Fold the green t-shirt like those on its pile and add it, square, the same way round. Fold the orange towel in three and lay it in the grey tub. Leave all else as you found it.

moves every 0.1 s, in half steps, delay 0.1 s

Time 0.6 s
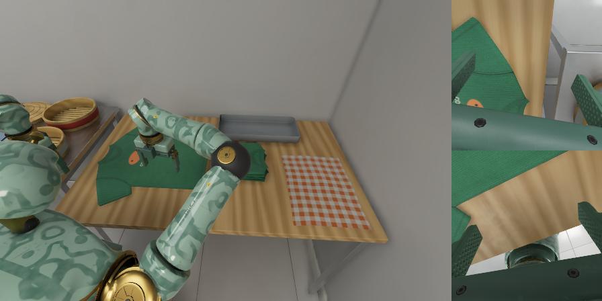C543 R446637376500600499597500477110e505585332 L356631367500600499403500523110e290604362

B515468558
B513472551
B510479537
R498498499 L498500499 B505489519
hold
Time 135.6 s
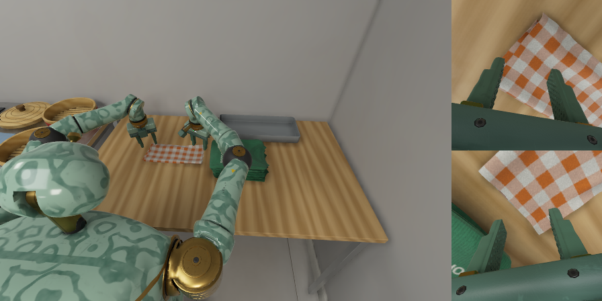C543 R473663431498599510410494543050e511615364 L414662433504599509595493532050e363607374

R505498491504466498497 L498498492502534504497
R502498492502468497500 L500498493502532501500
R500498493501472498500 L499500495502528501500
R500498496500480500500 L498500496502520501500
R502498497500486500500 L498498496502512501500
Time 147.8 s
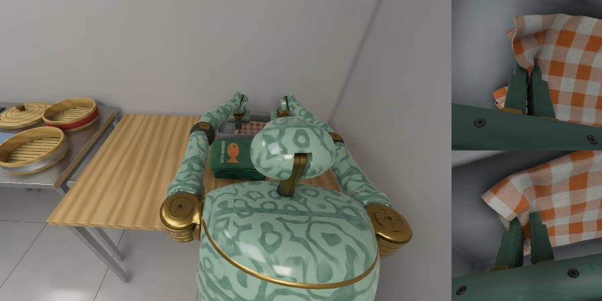C543 R570672477497594534400495505009e595622390 L521671479507594534600495493004e481617397

R505498499501500498511 L494500499500500500514
R510498499500500500527 L487498499500500500532
R514496499 L481496501
R515494497500500500514 L479492500500500500514
R516494496 L482492499
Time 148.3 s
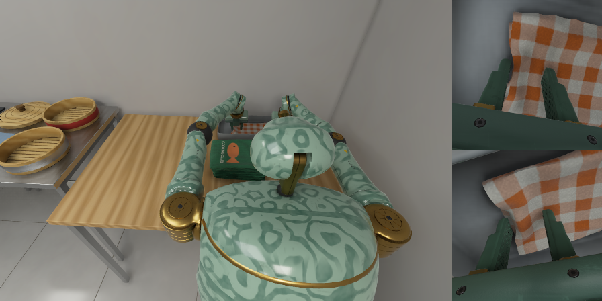C543 R573672477497594534400495505049e597622390 L518671479507594534600495493049e479616397

R515492497 L485492498
R513476494 L487478495
R509458489 L489458491
R505436484 L495438485
R501426482 L498430483
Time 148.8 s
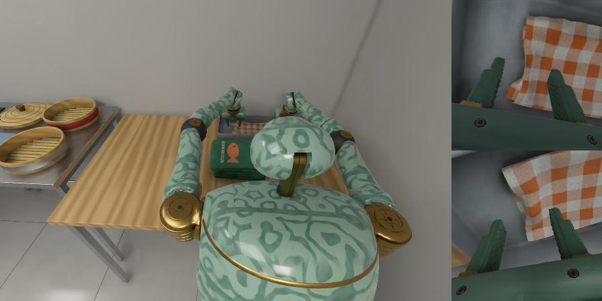C543 R576665476497594534400495505050e603619389 L515664478507594534600495493050e474613397

R499452486 L498452487
hold
R500500500
hold
hold
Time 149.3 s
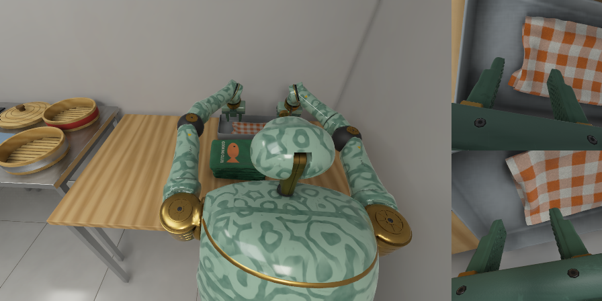C543 R576657474497594534400495505050e606613389 L514656476507594534600495493050e472607396

hold
R498488496500500500505 L498488496499500502505
R495474493498500499515 L495474493497500501516
R495460485497500498500 L492458486497500501500
R492450479497500498509 L486452480496500502509
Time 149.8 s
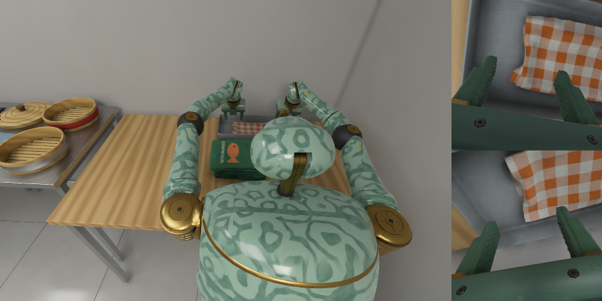C543 R576653473497594533400495505065e605612388 L514652475507594533600495493066e472605396

R488448470494502499500 L483450474495500504500
R483448462494502499507 L480450467494500503507
R480450456494500499500 L478452462493500500500
R479452453492500498507 L477454456495500501507
R477454447492500498500 L475456451494500503500
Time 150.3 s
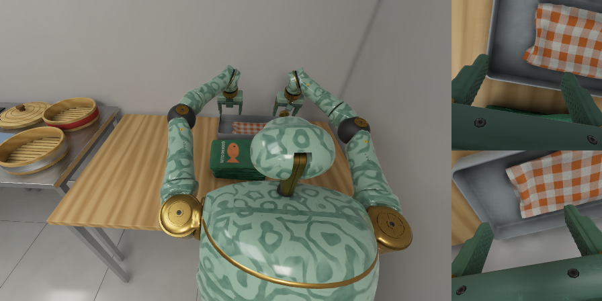C543 R571639464499596528400497506088e607603387 L508639467505596528600497493089e466597393

R473458443494500499507 L474458445492498502507
R474460438494500499500 L473462440493498500500
R471464434494500499507e511480493 L472466437493500500506
R467468430493500500500e512480491 L469470431492500502500
R466474427493500500505e511478490 L469474426492500502506
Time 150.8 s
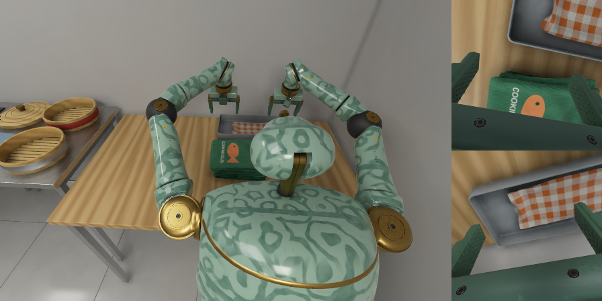C543 R564628447500597523400499506102e610595384 L501628451503597522600498494102e453588386

R470482429494500499500e510484492 L471480430495500501500
R473486435494500499500 L475486436495500501500
R478492450 L480494451495500501500
R483496465496500500500 L485496466
R491498483 L492498482497500501500
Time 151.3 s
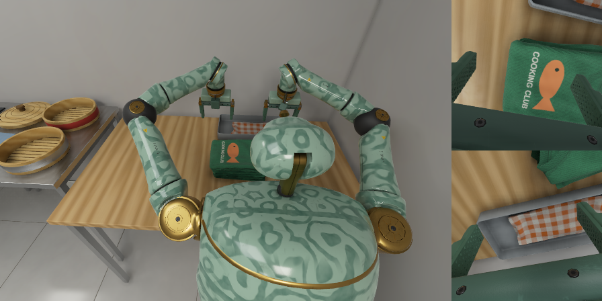C543 R556624431501598519400500506107e613591381 L494624435501598518600500494108e440584378

R497498494
hold
hold
hold
hold
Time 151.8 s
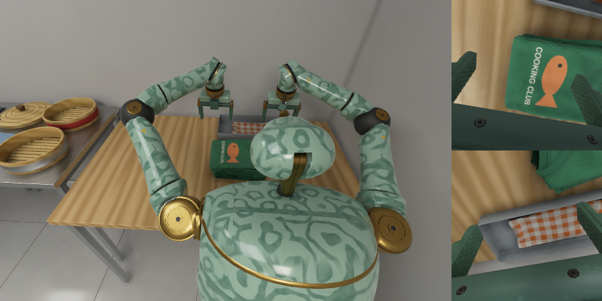C543 R556624430501598517400500506107e613590381 L493624434501598517600500494108e438584377

hold
hold
hold
hold
hold
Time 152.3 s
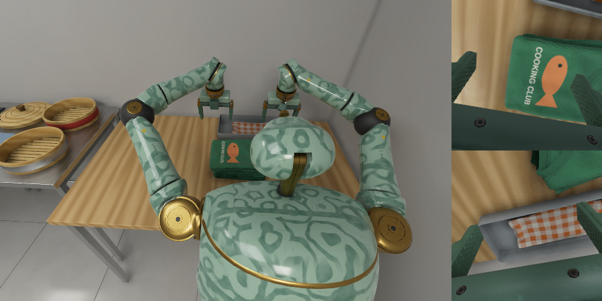C543 R556624430501598517400500506107e613590381 L493624434501598517600500494108e439584377

done
